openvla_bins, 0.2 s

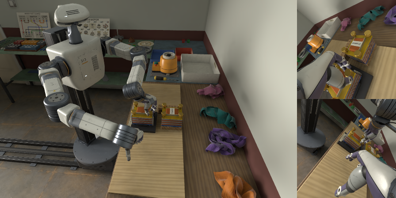R -78 215 814, 2 79 61, 11 -61 78, 96, tips 15 -10 123, 24 103 125, 6 105 125, -10 40 66, -21 39 60. L 11 71 1010, 2 79 61, -66 47 -59, 20, tips 15 -28 125, 24 -63 126, 6 -63 126, -10 -40 66, -21 -39 60. Base. Camera 807, -2 -79 -61

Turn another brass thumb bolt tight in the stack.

128 128 128 128 128 128 255 128 128 128 128 128 128 128 128 128 128 128 128 128 128 128 128 128 128 129 149 144 10 130 115 123 127 134 125 128 133 125 128 128 127 128 128 127 128 128 128
